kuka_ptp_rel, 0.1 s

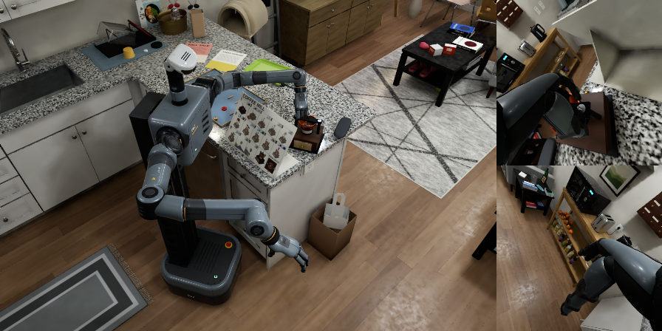R joints 51 92 -51 98 86 -51 20, 627 -446 314, 0 0 -100, 100 7 0, 96, tips 16 -13 122, 29 106 123, 6 107 124, -18 107 121. L joints 0 65 11 87 96 -87 -69, 460 516 164, -2 5 -100, -44 90 5, 16, tips 17 -24 108, 26 -69 109, 6 -44 73, -13 -41 65. Torso joints 841. Base. Camera 739 -1152 1494, -23 66 -71, 95 30 -2

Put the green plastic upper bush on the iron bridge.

L: PTP_REL {A1 0.00, A2 0.13, A3 0.15, A4 0.11, A5 0.11, A6 -0.14, A7 0.15}
L: GRIP(15.7)
L: SET_ring({ring_x 0.2, ring_y 0.1, ring_z 1.1})
